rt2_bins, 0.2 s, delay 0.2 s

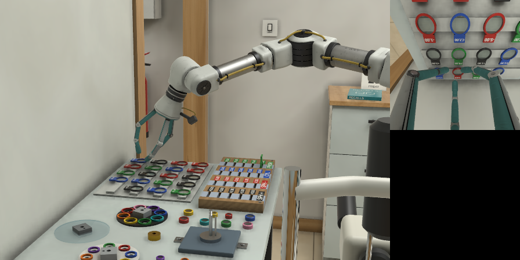R 840 -208 55, 45 3 -89, 40 89 23, 34, tips 0 -24 200, 20 12 200, -20 11 199. Base. Camera 244 1353 542, 26 -93 -24, -96 -27 0

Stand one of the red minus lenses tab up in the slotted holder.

0 136 130 127 128 126 128 205 128 128 128 128 128 128 128 128 128 128 128 128
